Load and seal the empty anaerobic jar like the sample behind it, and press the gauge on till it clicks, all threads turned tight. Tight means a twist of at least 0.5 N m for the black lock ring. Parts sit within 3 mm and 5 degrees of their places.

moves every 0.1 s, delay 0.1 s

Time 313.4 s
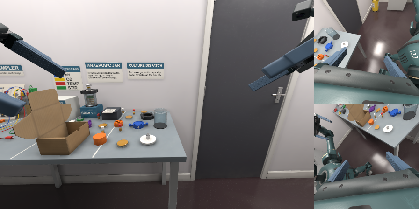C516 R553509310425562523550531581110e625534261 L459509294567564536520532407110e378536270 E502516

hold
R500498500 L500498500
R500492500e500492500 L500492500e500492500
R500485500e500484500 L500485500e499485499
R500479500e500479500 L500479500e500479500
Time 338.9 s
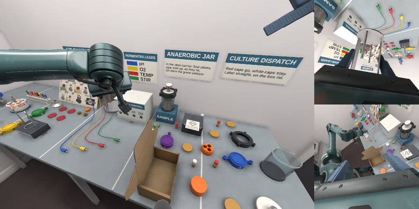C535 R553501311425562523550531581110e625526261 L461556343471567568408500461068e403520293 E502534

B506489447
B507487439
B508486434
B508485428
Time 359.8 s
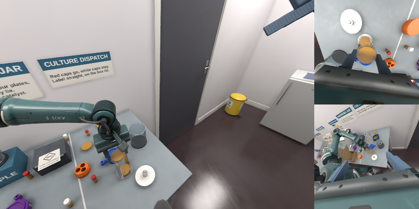C535 R553501311425562523550531581110e625526261 L464612315500600500412500453056e393539292 E502534

L501503501
hold
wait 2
L500504500
L501509501
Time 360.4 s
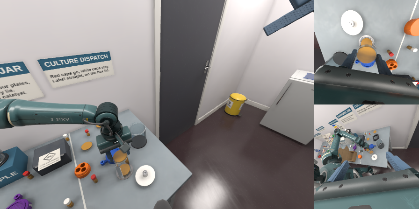C535 R553501311425562523550531581110e625526261 L465614316500600500411500454056e395541293 E502534

L501516501
L500521500
L499528500501500500500
L499532500e505511504
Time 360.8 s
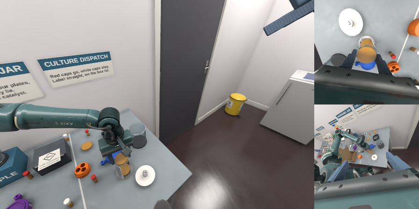C535 R553501311425562523550531581110e625526261 L465620316500600500411500454056e396544294 E502534

L500532500e506513504
L500528500e507513504
L500520500500500500500e503509502
L499512500
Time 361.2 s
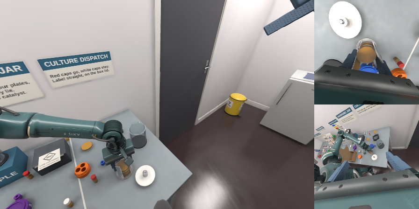C535 R553501311425562523550531581110e625526261 L465634316500600500411500454056e398550295 E502534

L500504500
hold
hold
L501500500
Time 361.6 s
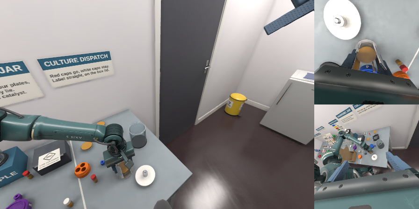C535 R553501311425562523550531581110e625526261 L465636316500600501411501454056e399551296 E502534

L502500500
hold
hold
hold
L500500500500500500520
